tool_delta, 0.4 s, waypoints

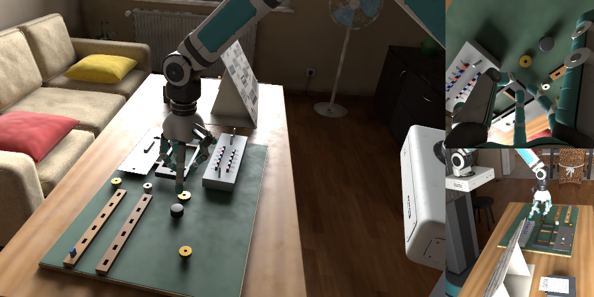R -69 494 710, 1 100 0, -95 1 32, 26, tips 0 -21 147, 113 -36 129, 13 17 147, -12 17 146, -112 -37 129. Base. Camera 591, 3 53 85, 100 -5 0

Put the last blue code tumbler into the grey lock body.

R637558499499501494501t500501500i499500501m500501500r499501501l501500501 B500500500
